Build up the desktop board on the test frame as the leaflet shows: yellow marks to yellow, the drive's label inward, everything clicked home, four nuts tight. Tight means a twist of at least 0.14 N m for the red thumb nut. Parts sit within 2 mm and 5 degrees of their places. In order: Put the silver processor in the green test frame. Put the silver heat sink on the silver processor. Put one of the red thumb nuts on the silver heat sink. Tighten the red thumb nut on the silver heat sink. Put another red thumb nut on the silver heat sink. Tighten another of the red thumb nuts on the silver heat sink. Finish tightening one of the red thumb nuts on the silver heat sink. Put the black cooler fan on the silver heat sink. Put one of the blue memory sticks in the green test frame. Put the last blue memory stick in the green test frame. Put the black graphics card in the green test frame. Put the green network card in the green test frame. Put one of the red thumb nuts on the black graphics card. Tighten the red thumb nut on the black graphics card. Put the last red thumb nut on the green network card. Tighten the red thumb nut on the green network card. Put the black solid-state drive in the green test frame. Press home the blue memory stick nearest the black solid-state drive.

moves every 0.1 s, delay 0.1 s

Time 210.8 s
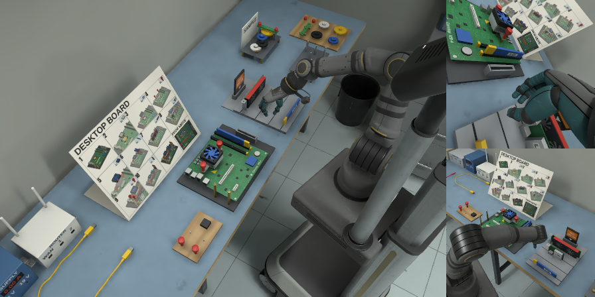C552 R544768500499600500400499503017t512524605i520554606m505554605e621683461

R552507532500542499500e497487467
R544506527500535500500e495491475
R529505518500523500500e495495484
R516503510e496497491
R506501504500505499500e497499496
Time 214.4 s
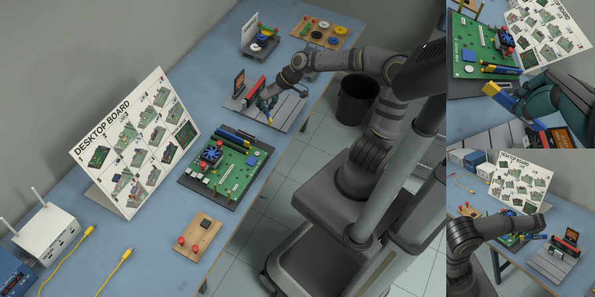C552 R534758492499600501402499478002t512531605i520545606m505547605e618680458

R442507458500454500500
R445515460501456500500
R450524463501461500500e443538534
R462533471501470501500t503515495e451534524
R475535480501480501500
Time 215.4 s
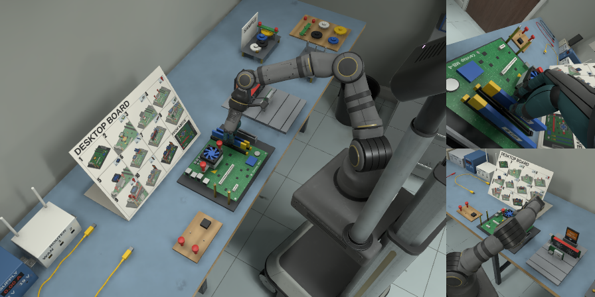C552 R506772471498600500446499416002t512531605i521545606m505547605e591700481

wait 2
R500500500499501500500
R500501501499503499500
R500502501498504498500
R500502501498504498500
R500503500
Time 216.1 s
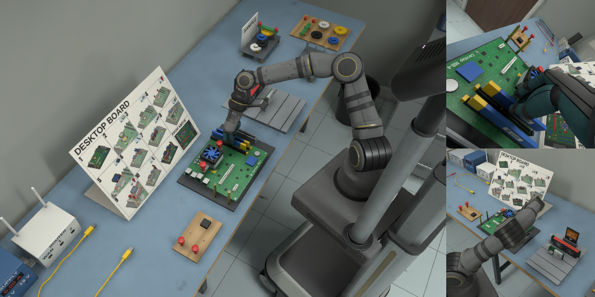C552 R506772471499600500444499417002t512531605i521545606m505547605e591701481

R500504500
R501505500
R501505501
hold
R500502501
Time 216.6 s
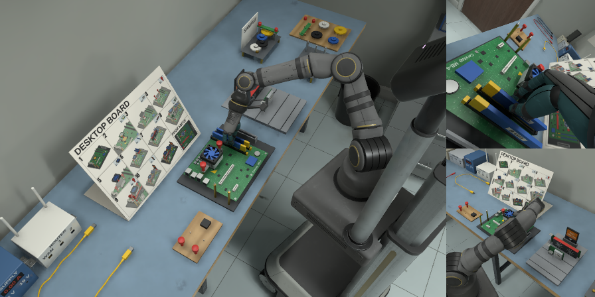C552 R506774471500600498443499418002t512531605i521545606m505547605e591701482

hold
hold
R500502501t504523490i497488495m499490495
Rt506534481i495482491m499484491
Rt506535479i494481490m499483490
R500502501t506535479m499483490
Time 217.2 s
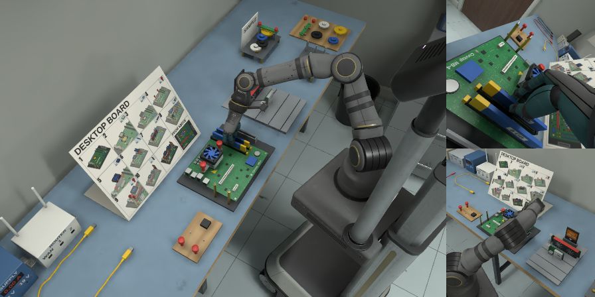C552 R506774471500600498443499418001t513532605i521545606m505546605e591701482

R500504501
R500507501i494481490
R500509501
R500511501
R500512501
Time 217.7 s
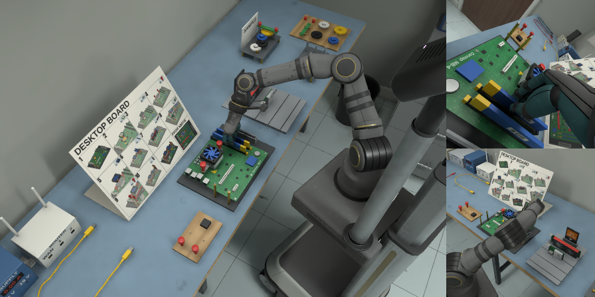C552 R506775471500600498443498418000t513533604i521545606m505546605e591702482

R500513501
R499513502
hold
hold
hold
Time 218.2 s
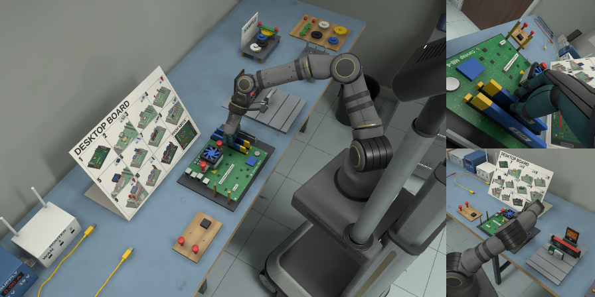C552 R506776471500600498443498418000t512533604i521545606m505546605e590702483

R500503501t505533481i495482491m499484491
R500498501t504530484i495484492m499486492
R500497501t504528486i496485493m499487493
Rt504526487
R500498501t504525488i496486494m500488494
Rt504524489
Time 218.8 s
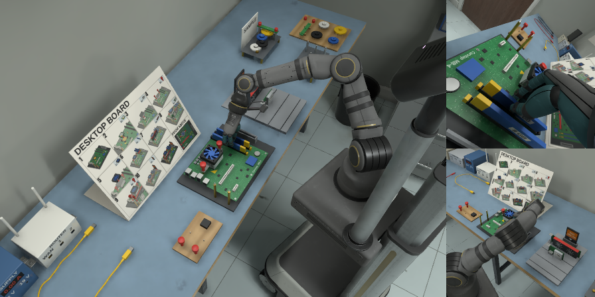C552 R506775471500600498443499418001t512533604i519546606m505547605e591702482

Rt503523489i498486494
Ri494487495
Rt503524489i493489495m501490494
R501500502t503524490
R501501502t502518493i495491496m500492496
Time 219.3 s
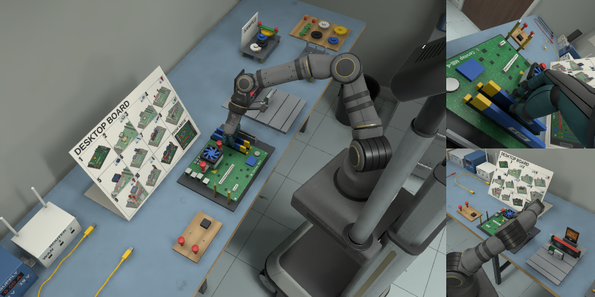C552 R506775471500600498443499418001t512531605i523544606m504546605e591702482

Rt501506498i500497499m499497499
Rt500499500i501500500m498500500
Rt500498500i501501500m499501500
Rt500498500i501501500m499501500
Rt500498500i501502500m499502500
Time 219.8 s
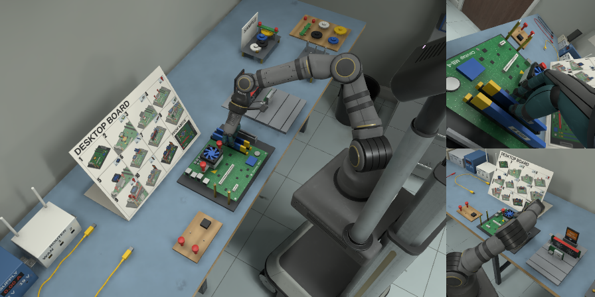C552 R506775471500600498443499418005t512530605i523546606m504548606e591702483

Rt500496499i501504499m499504499
Rt500497500i501504499m499504499
Ri501503499m499504499
Ri500501500m499504500
Rm499504500
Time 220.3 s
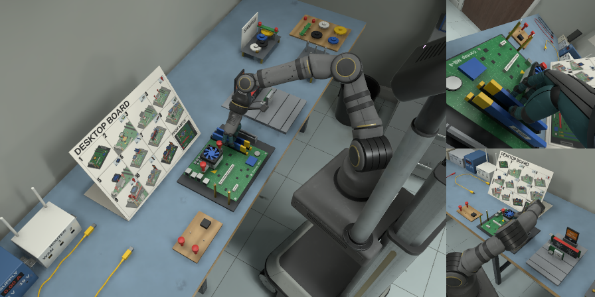C552 R506776471500600498443498418010t512528604i524550605m503550605e591702483

Rt500497500m499505501
hold
hold
Rt501497501m499505501
hold
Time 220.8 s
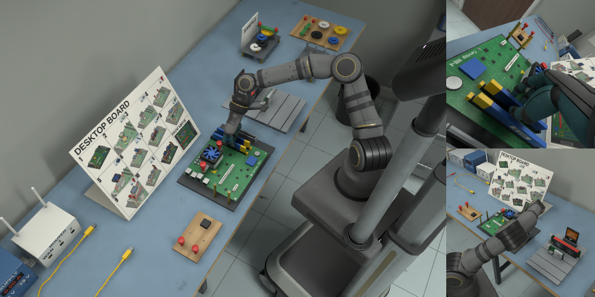C552 R506776471500600498443498418011t512527604i524551605m503550604e591702483

Rt501497501m499506502
R498498500t501497501
R498489499
R498477500t501494501i500505500m500509501
R500462503500503499500t501490500i499510500m500516500e506483488
R503454511500507499500t500492500i498510500m501516499e511479485
R510462528500519499500t500495499m503511499e520477485
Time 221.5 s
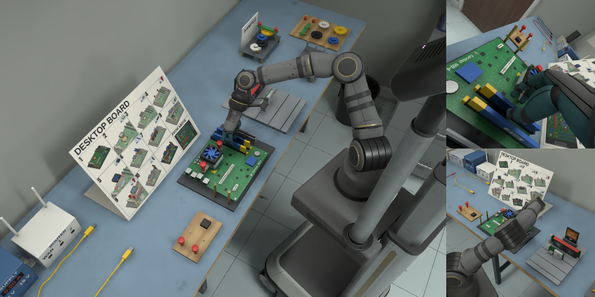C552 R506770471500600498442499418022t513522605i524554605m503559606e592700481

R517477547500531500500i497503500m502498500e528479487
R523492562500541500500m502493500e531481488
R526499570500546500500t500501500
R527502572501548499500
R527503573501549499500
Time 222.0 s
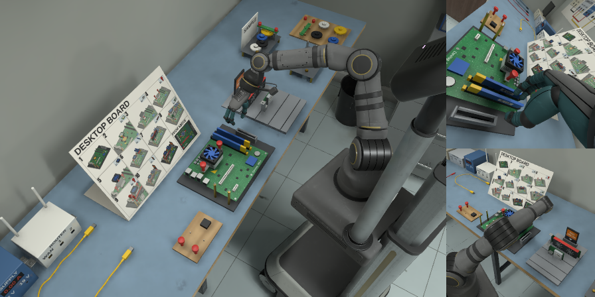C552 R512761488500600498416499446032t513517604i520561605m505563605e601692476

R527503573501548500500
R527503573501548500500
R527503573501548500500e506496496
R526503571502548500500e503499500
R523503564502543500500e501502503
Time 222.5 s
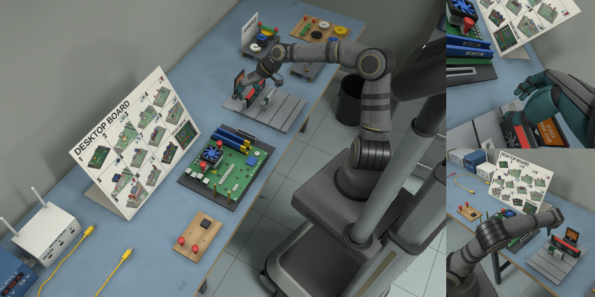C552 R522763516500600499400500508031t513518604i520561605m506562605e606689472

R519502554502536500500e498503503
R512501536501524500500
hold
R502500508
hold
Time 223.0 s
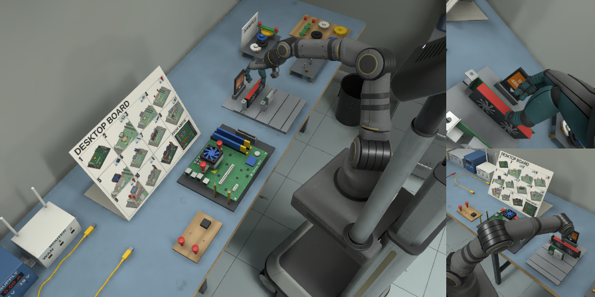C552 R529763535500600500413500550031t513518604i520561605m506562605e606690474

hold
hold
R500511500
R500521500e502507509
R500527500e503510513
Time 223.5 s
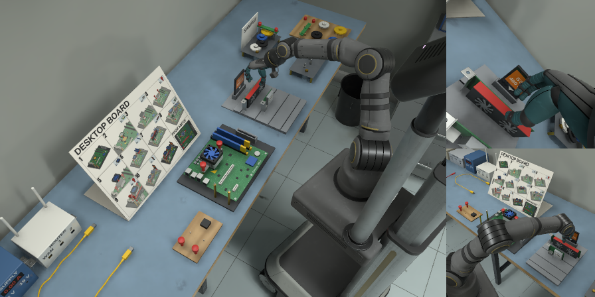C552 R529765536500600500414500551031t513518604i520561605m506562605e606690474

R499526500t499502500i500497500m500497500e504511513
R499520500500501501500t499504500i500495500m500495500e503509510
R500515500i500495500m500495500
Rt500504500i500495500m500495500
Rt500504500i500495500m500495500
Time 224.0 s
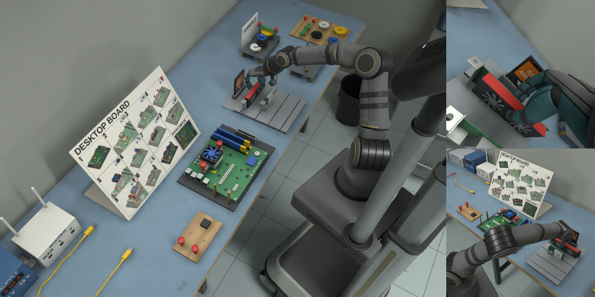C552 R529773536500600500414500552023t512521604i520557605m506557605e607693478

Rt500504500i500495500m500495500
Rt500504500i500494500m500495500
Rt500499500i500494500m500495500
Rt500503499i499498499m500498499
Rt501510497i499496498m499497498
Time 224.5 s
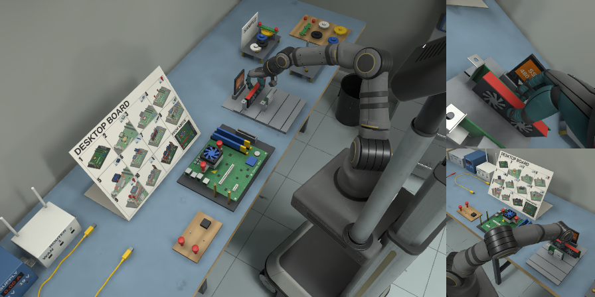C552 R529774536499600500414500552015t512523605i521551606m506551606e607694478

Rt502518494i499495497m499495497
R500500500t502518494i499493497m499494497
Rt502516495m500493497
Ri498492498
hold
Rt501515495
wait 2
R500489500
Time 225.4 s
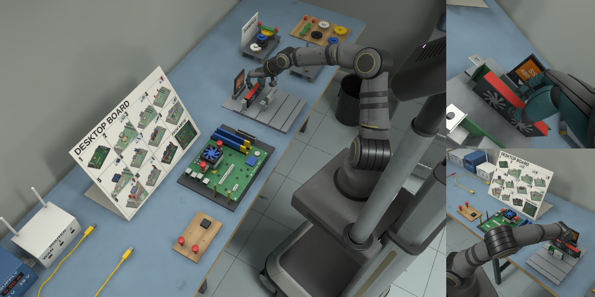C552 R529774536500600500414500552013t512526604i520551606m506551605e607694478

R499478499
R497466491
R494459479
R490462462
R486468447
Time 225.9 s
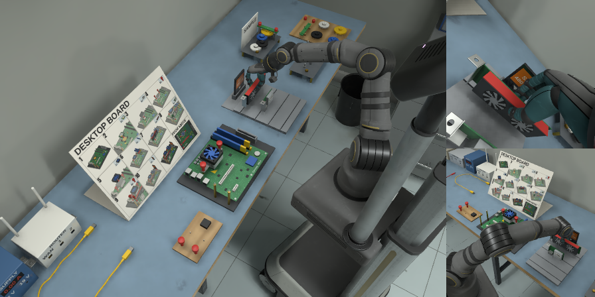C552 R529766533499600500415500552013t512526604i519551606m506551605e608690475

R484475437500501499500
R483479432
R482481431
R482483430
R482485430499501500500
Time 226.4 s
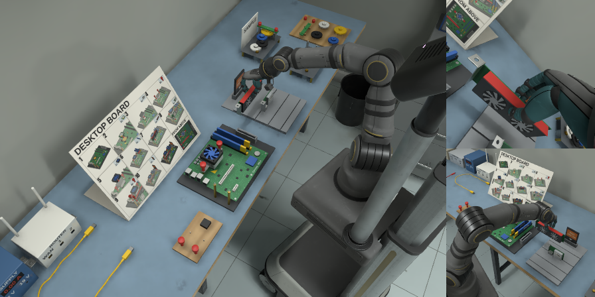C552 R522756511500600501415499553013t512526604i519551606m506551605e606680457

R482487429
R482489429e484493431
R482490430500501499500
R481489429
R482488430500501500500
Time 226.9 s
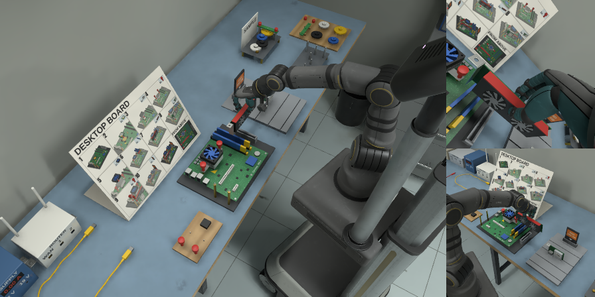C552 R515751483500600500416500554013t512526604i519551606m506551605e600675433

R482488430
R482489430499501500500
R482494431499501500500
R483504435e499512467
R487525450e494510479
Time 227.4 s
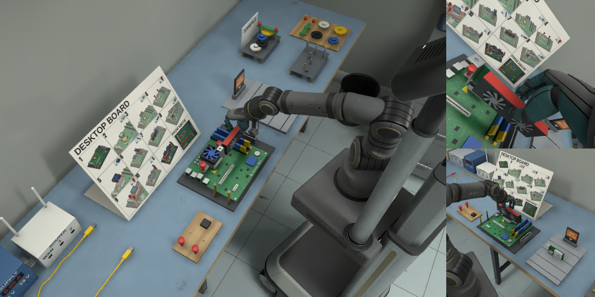C552 R508746456500600501416500555013t512526604i519551606m506551605e599679411

R491544467e487507490
R496552482e482506495
R498549491e481506497
R500534496e486504498
R500519499e492503499
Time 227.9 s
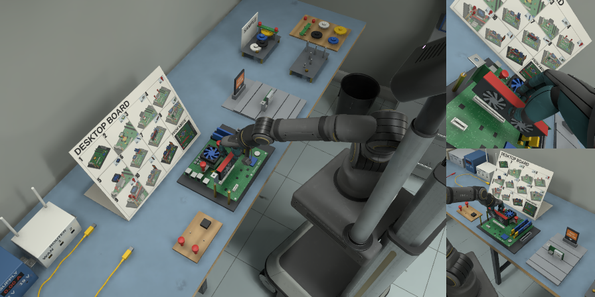C552 R504761442500600500417500555013t512526604i519551606m506551605e595682405

Re497501500
hold
hold
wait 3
R501499502
hold
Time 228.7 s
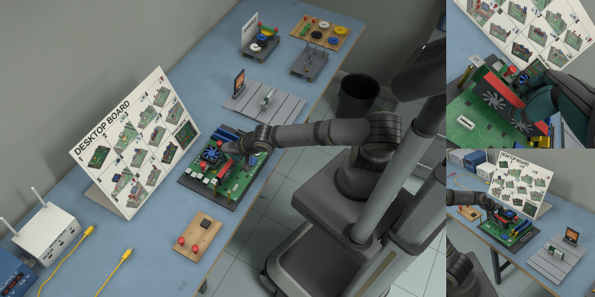C552 R504766441500600500417500555013t512526604i519551606m506551605e592683405

R501498502
hold
hold
hold
R500500501500500501500
R500502501501499502500
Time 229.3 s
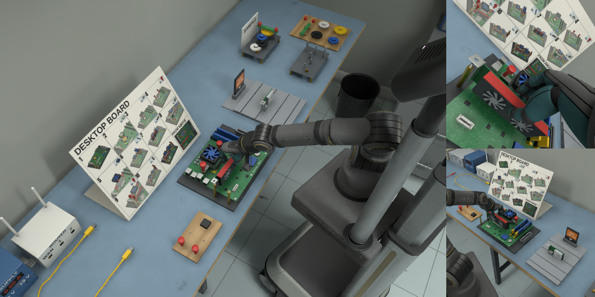C552 R504766442500600500416500555013t512526604i519551606m506551605e593683405

R501503501501498502500
R501503501501497502500
R501504501
R500506501
R500507502
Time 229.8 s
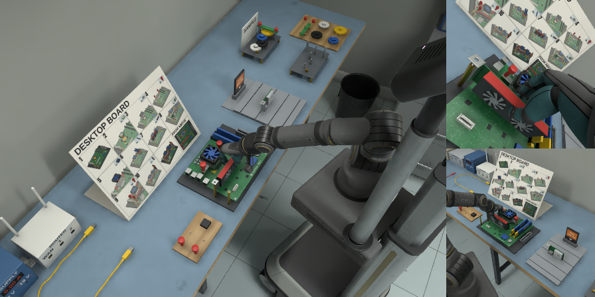C552 R504767441498600501415497553013t512526604i519551606m506551605e593682406

R500508502500500501500
R500508501
R501508502
hold
R501504501
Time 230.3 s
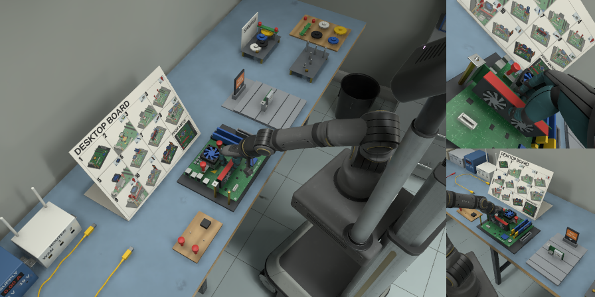C552 R504770442497600501415497553013t512526604i519551606m506551605e591683406

hold
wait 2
R501500502
R500497501
hold
R500497501
